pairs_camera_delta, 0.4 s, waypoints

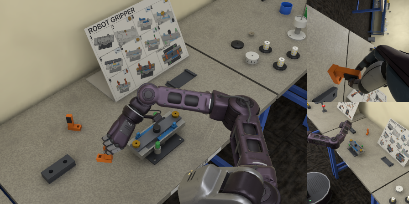R -134 135 1131, -66 47 58, -13 69 -71, 6, tips 13 26 104, 13 51 105, 6 38 53, -8 35 48, -18 35 43. Base. Camera 1046, 0 -72 -70

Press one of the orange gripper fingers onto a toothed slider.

position x=+50 y=-42 z=+29 rotation rx=-0.1 ry=+12.2 rz=+12.2 grip=-6 thumb thumb_x=+1 thumb_y=+12 thumb_z=-4 index index_x=+1 index_y=-11 index_z=-4 middle middle_x=+0 middle_y=+0 middle_z=+0 ring ring_x=+0 ring_y=+0 ring_z=+0 little little_x=+0 little_y=-1 little_z=+0 | base forward=+0 left=+0 turn_left=+0.0
